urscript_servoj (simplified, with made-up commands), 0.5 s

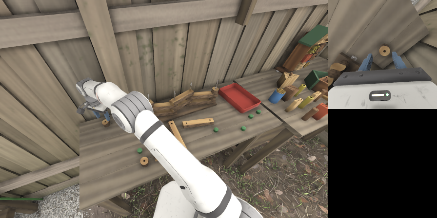R joints -63 62 50 0 68 66, 386 648 83, 0 -1 -100, 4 100 -1, 58. Torso joints 534. Base. Head 16 48. Camera 0 173 713, 64 18 -74, 27 -96 0
servoj([-1.1048, 1.0750, 0.8813, -0.0013, 1.1930, 1.1501])
rq_move(121)
set_torso([0.534])
set_base([0.000, 0.000, 0.0000])
set_head([0.2764, 0.8378])

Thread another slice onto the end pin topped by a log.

servoj([-1.1036, 1.1114, 0.8187, -0.0008, 1.2137, 1.1512])
set_head([0.2742, 0.8380])
